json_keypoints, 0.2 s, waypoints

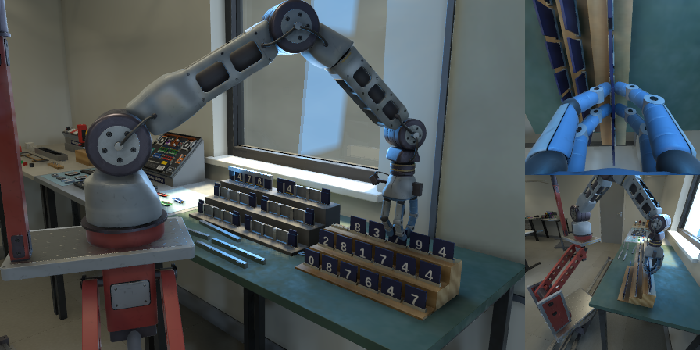R 191 -658 125, 0 -1 -100, 44 -90 1, 1, tips 18 -8 147, 18 9 148, -18 9 148, -18 -8 148. Base. Camera -746 -1 516, 93 -29 -22, -30 -95 0
{"arm": {"points": [190.2, -657.0, 245.0, 186.0, -648.2, 124.9, 195.1, -667.0, 125.0], "thumb": [18.3, -7.8, 147.5], "index": [18.4, 9.2, 147.9], "middle": [-18.4, 9.0, 147.9], "ring": [-18.4, -8.0, 148.0]}, "base": [0.0, 0.0, 0.000]}

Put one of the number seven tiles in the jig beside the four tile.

{"arm": {"points": [190.5, -657.9, 275.0, 186.1, -648.6, 155.0, 195.0, -666.5, 155.0], "thumb": [18.3, 3.4, 141.6], "index": [18.4, -9.7, 137.6], "middle": [-18.4, -8.4, 138.8], "ring": [-18.4, 10.0, 137.8]}, "base": [0.0, 0.0, 0.001]}
